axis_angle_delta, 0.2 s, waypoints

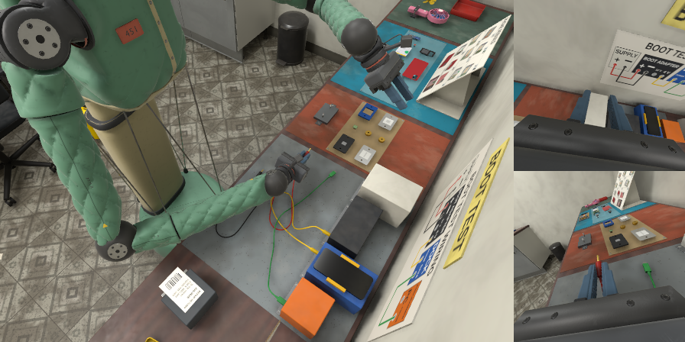R 597 186 92, 9 95 -31, 99 -12 -7, 10. L 825 237 440, 80 -7 -59, -8 -100 0, 32. Base. Camera 827 -511 1058, -30 47 -83, 85 52 -1

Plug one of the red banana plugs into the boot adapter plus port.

right position: 0.9 -0.6 0.9; rotation: 0.68 -0.04 -0.73 16.4; gripper: 0.0
left position: 0.0 0.1 0.0; rotation: 0.87 0.36 0.34 0.1
base: 0.0 0.0 0.0
